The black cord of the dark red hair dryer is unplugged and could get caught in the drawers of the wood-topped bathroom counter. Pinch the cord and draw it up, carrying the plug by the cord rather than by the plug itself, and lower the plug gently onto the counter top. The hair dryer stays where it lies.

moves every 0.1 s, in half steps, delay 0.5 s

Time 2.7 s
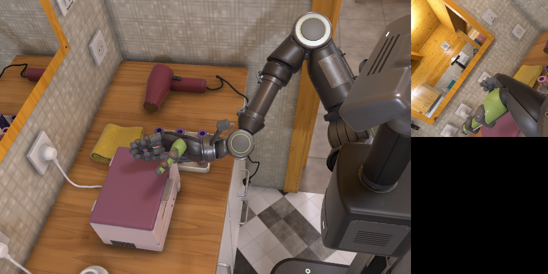C551 R452671374425490434433513573083t516498613i525600610m507602614r489602610l471598591e549644436

R500498497
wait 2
R506496518501508498500t500501500i500499500m500499500r500499500l500499500
R511492543504516495500t500507500i500494502m500493500r500494501l501496502
R517486574506526492500t500512500i500490503m500488500r500489501l501492504
R522484593508534491500t500511500m500488500r500485501e563534533
R525482606506540489500t500511500i500491502m500488500r500487500e564566542
R525484608507540488500t500506500i500493501m500499500r500496500l500495502e557590541
R524482610507540488500t501513499i500494501m500497500r500498500l500495502e546592529
R524482610507542488500t500499500i500499500m500498500r500498500l500499500e538580520
R525484611507542488500t500503500i500498500m500495500l500497501e528568510
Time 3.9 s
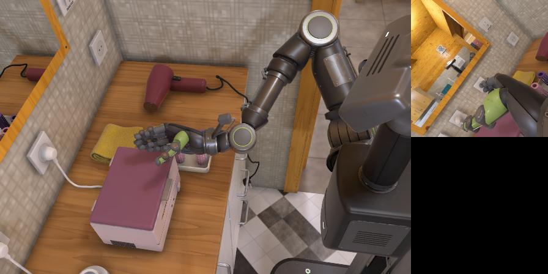C551 R453670382419494442441513580075t516504614i525595611m507596614r489596611l471594593e554644438

R525488611509542486500t500506499i500497500m500498500l500497501
R529494614507542488500t502528493i499488500m500493499
R534498610509542489500t500504500i500499500m500498500
R540504610508542491500t499493501i500505500
R546512608508542491500t499485503
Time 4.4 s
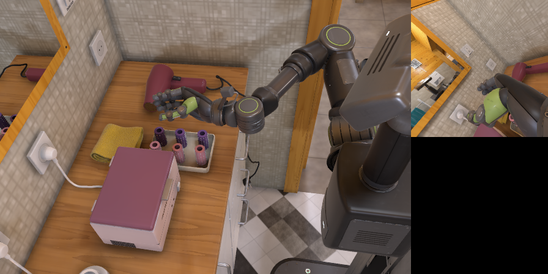C551 R459666410404505472472513595052t517518613i525585613m506587614r489584611l472586596e568663447

R552522604508542491500
R557534598508540491500
R562544589506538492500t500499500
R566554580505534494500
R572564569505530497500
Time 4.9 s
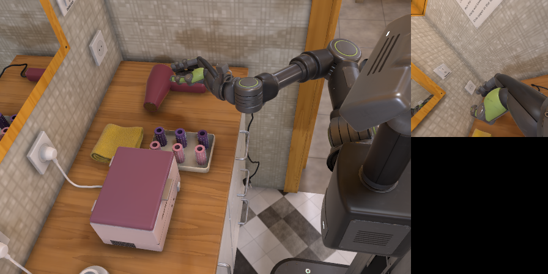C551 R467666439402516506507507599036t517526612i524576614m506582614r489583611l472583597e574675447

R577572558505526497500
R577578545504522498500
R576582534504518498500
R576588524503514500500
R577590516503512503500
